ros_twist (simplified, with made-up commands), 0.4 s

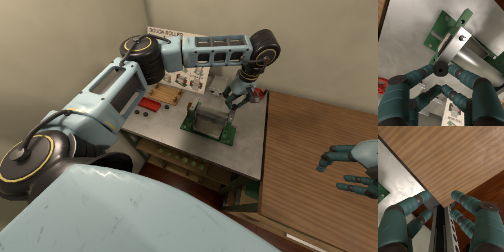R 371 -266 214, 0 0 -100, -51 -86 0, 32, tips 19 -24 131, 19 24 131, -19 24 131, -19 -25 131. L 530 50 176, 9 8 -99, -65 76 0, 19, tips 19 17 131, 19 -18 131, -19 -5 127, -19 7 127. Base. Head 29 56. Camera 116 32 556, 49 27 -83, 48 -88 0

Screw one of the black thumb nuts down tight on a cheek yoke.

right_twist: {linear: {x: 0.000, y: 0.000, z: 0.000}, angular: {x: 0.00, y: 0.00, z: 0.00}}
right_gripper: {position: 0.032}
right_thumb: {thumb_x: 0.000, thumb_y: 0.000, thumb_z: 0.000}
right_index: {index_x: 0.000, index_y: 0.000, index_z: 0.000}
right_middle: {middle_x: 0.000, middle_y: 0.000, middle_z: 0.000}
right_ring: {ring_x: 0.000, ring_y: 0.000, ring_z: 0.000}
left_twist: {linear: {x: -0.001, y: 0.002, z: 0.001}, angular: {x: 0.00, y: 0.00, z: 0.19}}
left_gripper: {position: 0.030}
left_thumb: {thumb_x: 0.000, thumb_y: 0.033, thumb_z: 0.005}
left_index: {index_x: -0.003, index_y: -0.045, index_z: 0.011}
left_middle: {middle_x: 0.000, middle_y: -0.032, middle_z: 0.007}
left_ring: {ring_x: 0.000, ring_y: 0.029, ring_z: 0.007}
cmd_vel: {linear: {x: 0.000, y: 0.000}, angular: {z: 0.000}}
head: {pan: 0.00, tilt: 0.00}
